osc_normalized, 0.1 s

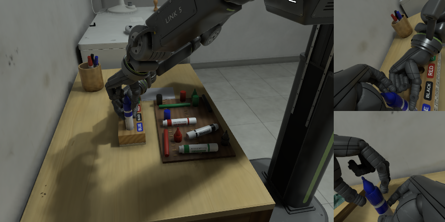R 575 118 827, -16 93 -34, 98 18 2, 7, tips 13 26 104, 13 53 105, 6 38 53, -9 36 47, -18 35 43. L 575 123 869, -2 -1 -100, -76 65 0, 26, tips 13 -20 105, 20 -58 105, 6 -59 106, -8 -33 52, -18 -34 46. Base. Camera 555 682 1195, -13 -83 -54, -99 16 -1

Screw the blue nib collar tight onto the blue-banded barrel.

[0.000, 0.000, 0.000, 0.000, 0.000, 0.000, 1.00, 0.000, 0.000, 0.000, 0.000, 0.000, 0.000, 0.000, 0.000, 0.000, 0.000, 0.000, 0.000, 0.000, 0.000, 0.000, 0.000, 0.000, 0.000, -0.038, 0.008, 0.296, 0.36, 0.000, 0.000, 0.000, 0.000, 0.000, 0.000, 0.000, 0.000, 0.000, 0.000, 0.000, 0.000, 0.000, 0.000, 0.000, 0.000, 0.000, 0.000]
